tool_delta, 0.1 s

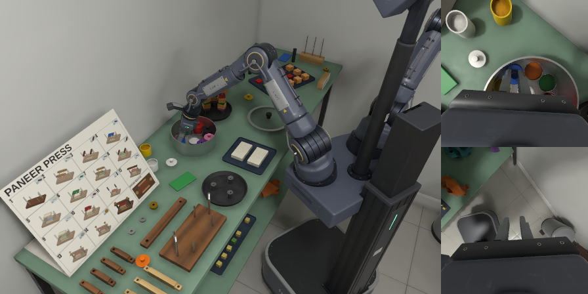R 854 970 1506, -9 98 19, 91 0 41, 22. L -163 1009 1204, -36 93 0, 0 0 100, 14. Base. Camera 1067, 1 66 75, 100 -1 0

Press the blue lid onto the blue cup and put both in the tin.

R500500500500500500500 L500500501500499500515 B500500500
